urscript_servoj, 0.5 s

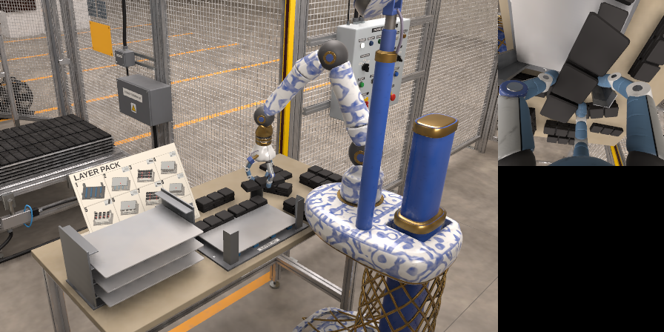R joints -18 19 7 124 -5 37 43, 396 147 935, 1 -1 -100, 97 -25 1, 59, tips 0 -44 147, 29 18 146, -29 18 145. Torso joints 553. Base. Camera -773 1329 1773, 66 -62 -43, -68 -73 1
servoj([-0.3144, 0.3238, 0.1198, 2.1704, -0.0839, 0.6467, 0.7440])
rq_move(150)
set_thumb([0.000, -0.044, 0.147])
set_index([0.029, 0.018, 0.146])
set_middle([-0.029, 0.018, 0.145])
set_torso([0.553])
set_base([0.000, 0.000, 0.0000])

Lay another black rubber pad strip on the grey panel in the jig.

servoj([-0.4573, 0.4634, 0.1645, 2.2194, -0.1704, 0.4641, 0.7635])
rq_move(178)
set_thumb([0.000, -0.027, 0.143])
set_index([0.026, 0.006, 0.143])
set_middle([-0.027, 0.007, 0.143])
